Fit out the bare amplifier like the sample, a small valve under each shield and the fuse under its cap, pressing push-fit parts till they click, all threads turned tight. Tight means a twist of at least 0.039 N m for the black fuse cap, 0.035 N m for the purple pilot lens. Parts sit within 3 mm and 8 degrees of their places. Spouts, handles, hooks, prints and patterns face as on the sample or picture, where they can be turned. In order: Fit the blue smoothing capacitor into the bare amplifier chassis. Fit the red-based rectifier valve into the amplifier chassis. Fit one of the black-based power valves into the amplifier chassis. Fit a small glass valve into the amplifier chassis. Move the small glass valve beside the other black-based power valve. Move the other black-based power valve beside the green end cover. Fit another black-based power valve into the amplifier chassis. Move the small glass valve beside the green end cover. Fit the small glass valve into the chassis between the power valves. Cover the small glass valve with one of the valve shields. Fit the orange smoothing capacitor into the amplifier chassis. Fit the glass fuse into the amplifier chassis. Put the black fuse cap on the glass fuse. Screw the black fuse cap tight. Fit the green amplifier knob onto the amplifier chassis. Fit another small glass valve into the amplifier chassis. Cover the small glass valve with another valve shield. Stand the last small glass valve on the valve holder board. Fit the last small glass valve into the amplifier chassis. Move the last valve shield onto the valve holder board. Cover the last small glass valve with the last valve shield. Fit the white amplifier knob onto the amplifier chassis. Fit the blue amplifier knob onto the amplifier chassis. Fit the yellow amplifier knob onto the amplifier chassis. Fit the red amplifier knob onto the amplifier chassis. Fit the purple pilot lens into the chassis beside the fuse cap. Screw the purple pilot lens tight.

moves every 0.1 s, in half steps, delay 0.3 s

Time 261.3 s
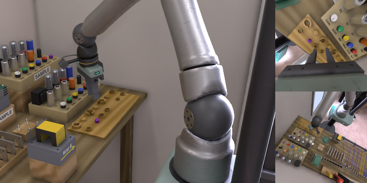C526 R466648524510599509442499581030e520531486

R503518492
hold
hold
hold
R500510500
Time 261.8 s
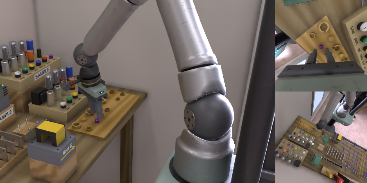C526 R469657517512599510438500578030e517532486

R500518500
R500522500
R500520500
R500518500
R500514500
hold
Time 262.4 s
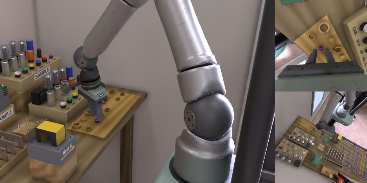C526 R469661517512599510438500578030e515534488

R500500500500500500470
hold
hold
hold
R499498502
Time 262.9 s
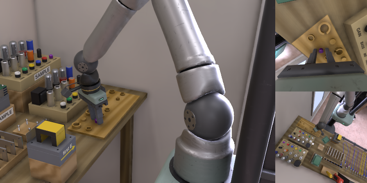C526 R469663517512599510438500578015e514535488

R498490503500498500500
R498476511498494499500
R494452534498486499500
R487436561499474502500
R481436588499462502500
R478448605499456502500
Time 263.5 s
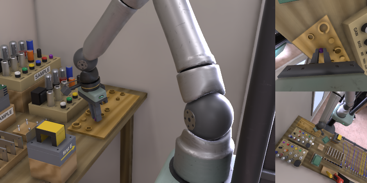C526 R469660518512599510436500577015e515534488

R477470614499452502500
R476486615500450500500
R476498615502450501500e508560562
R478502612502452501500e504566560
R481504604503456499500e498564551
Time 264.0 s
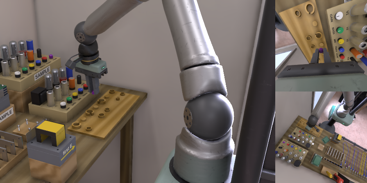C526 R463645546507599512411501545015e523540499

R480510590504462500500e492560542
R485518560504474500500e493546529
R494522532503486499500e494530517
R497512512502494501500
hold
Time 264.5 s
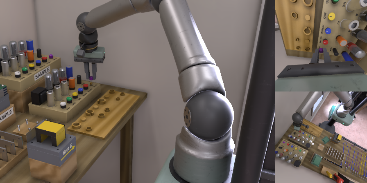C526 R458647573501599515400500507015e523557512

hold
hold
R499508497
R499516497
R500518500
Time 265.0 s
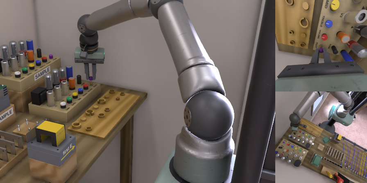C526 R457649576500599516400500502015e522558513

R500514500
R500514500
R500516500
hold
R499506497498498499500
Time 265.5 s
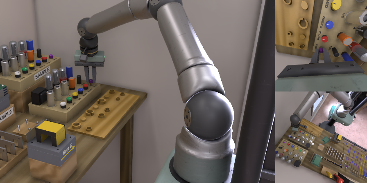C526 R457652576500599516400500502015e522560514

hold
hold
R499506497500528504507
R499506497499560509500
R499506497499584513500
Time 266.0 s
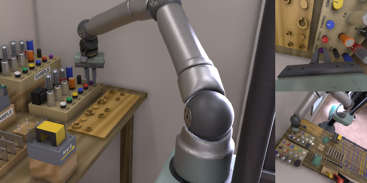C526 R457654576501599516400500502015e522560514

R499506497499600516500
R499506497500610519500
R499504497501612520500
R499504497501610520500e483490486
R499504497501610517500
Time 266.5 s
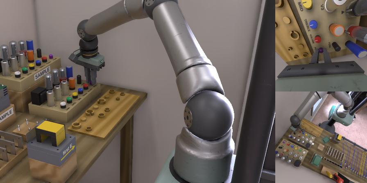C526 R457654576501599516425491565015e516558511

R499504497501612517500
R499504497503612518500
R499504497503610518500
R499504497501610517500
R499504497501612517500
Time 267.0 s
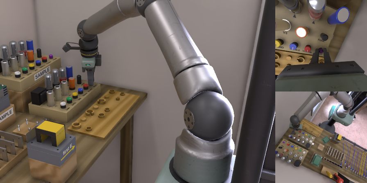C526 R457654576501599515521485597015e510555506

R499504497501612517500e476496485
R499504497501610517500
R499504497500610519500
R498504499500612519500
R498504499500612519500
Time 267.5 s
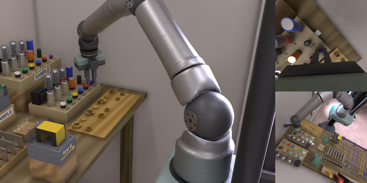C526 R457654576501599516595494529015e503553501

R498504499501610520500
R498504499501610520500
R498502499501612520500
R498502499501612520500
R498502499503612518500e480502483
